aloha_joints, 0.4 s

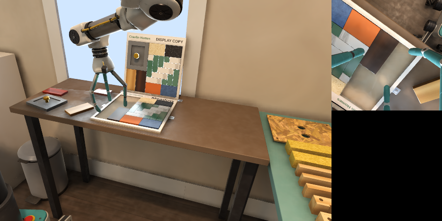R joints 31 82 -70 136 52 -78 -18, 314 -386 57, -3 -13 -99, 20 97 -14, 109, tips 0 -61 200, 52 30 200, -52 30 199. Torso joints 460. Base. Camera -523 -582 477, 88 -4 -47, -2 -100 5
[0.549, 1.426, -1.230, 2.382, 0.914, -1.358, -0.309, 0.62, 0.000, -0.061, 0.200, 0.052, 0.030, 0.200, -0.052, 0.030, 0.199, 0.460, 0.000, 0.000, 0.000]

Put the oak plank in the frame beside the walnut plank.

[0.631, 1.319, -1.289, 2.395, 0.903, -1.374, -0.380, 0.82, 0.000, -0.078, 0.200, 0.067, 0.039, 0.200, -0.067, 0.039, 0.199, 0.460, 0.000, 0.000, 0.000]
